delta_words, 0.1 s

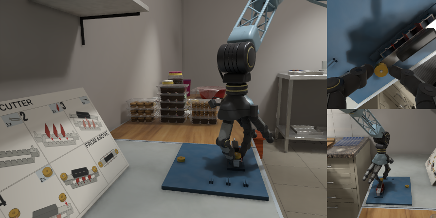R 215 264 673, 5 100 4, 82 -7 56, 28, tips 0 -27 176, 30 125 157, 0 24 178, -30 124 157. Camera 334, 0 19 98, 100 2 0

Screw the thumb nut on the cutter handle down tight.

R cw 1 close 6t500502500i500498501m500498499r500499501
